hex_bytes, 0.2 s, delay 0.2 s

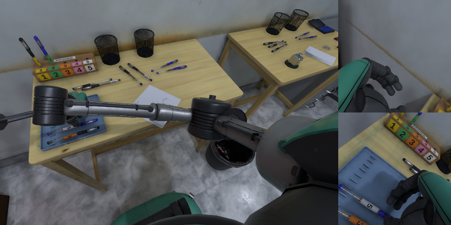R -262 438 254, -2 100 -1, -43 0 90, 16, tips 15 32 125, 23 63 126, 6 62 126, -10 40 66, -21 39 60. L -496 302 280, 10 64 76, 99 -1 -12, 24, tips 15 -27 124, 24 -66 125, 6 -66 125, -10 -40 66, -21 -39 59. Base. Head -24 46. Camera 1228, 6 83 56, 100 -8 0

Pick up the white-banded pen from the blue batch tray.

7F67F48988007FE82CD5F800800800800800800800800800800800800800800800800800800800800800C0E800800800800800800800800800800800800800800800800800800800800
